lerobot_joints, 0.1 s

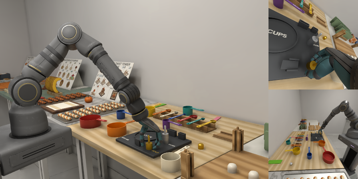R joints 21 39 -35 111 64 20 -51, 343 -339 31, -14 18 -97, 59 -77 -22, 32, tips 13 17 104, 18 61 105, 3 62 106. Torso joints 594. Base. Camera -470 -928 444, 77 61 -19, 61 -79 -6
{"j1.pos": 21.3, "j2.pos": 39.5, "j3.pos": -34.7, "j4.pos": 111.4, "j5.pos": 64.1, "j6.pos": 20.0, "j7.pos": -51.0, "grip.pos": 39, "thumb_x.pos": 12.5, "thumb_y.pos": 17.1, "thumb_z.pos": 104.3, "index_x.pos": 17.7, "index_y.pos": 60.9, "index_z.pos": 105.4, "middle_x.pos": 2.9, "middle_y.pos": 61.6, "middle_z.pos": 105.5, "t1.pos": 593.9, "forward.pos": 0.0, "left.pos": 0.0, "turn_left.pos": 0.0}

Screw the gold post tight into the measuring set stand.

{"j1.pos": 37.9, "j2.pos": 38.3, "j3.pos": -21.7, "j4.pos": 106.4, "j5.pos": 62.2, "j6.pos": 30.7, "j7.pos": -87.6, "grip.pos": 39, "thumb_x.pos": 12.4, "thumb_y.pos": 17.0, "thumb_z.pos": 104.3, "index_x.pos": 17.9, "index_y.pos": 61.1, "index_z.pos": 105.6, "middle_x.pos": 2.9, "middle_y.pos": 61.9, "middle_z.pos": 105.6, "t1.pos": 593.9, "forward.pos": -0.1, "left.pos": 0.2, "turn_left.pos": 0.0}
